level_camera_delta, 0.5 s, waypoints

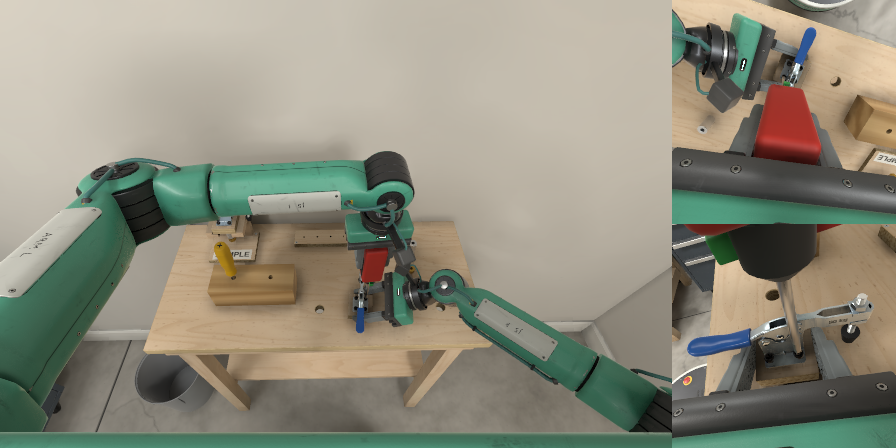R 54 713 347, -86 50 7, 8 1 100, 56. L 71 545 360, -2 100 0, -99 -2 -11, 42. Base. Head 0 50. Camera 731, 0 77 64, 100 0 0

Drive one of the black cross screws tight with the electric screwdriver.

R500500500501500501490 L500505500499501499490 B499499500
